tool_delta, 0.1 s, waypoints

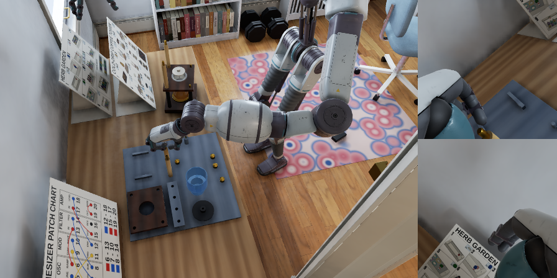R -440 700 1150, 0 100 0, -91 0 -41, 119, tips 21 -14 152, 30 130 154, 6 130 155. L -177 1031 720, -3 100 0, 100 3 1, 14, tips 24 -34 133, 26 -83 135, 9 -54 93. Base. Camera 1162, 0 80 60, 100 1 0

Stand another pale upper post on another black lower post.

R500500500500500500500t500500500i500500500m500500500 L500500518500500500494t500496500i500505500m500500499 B500500500
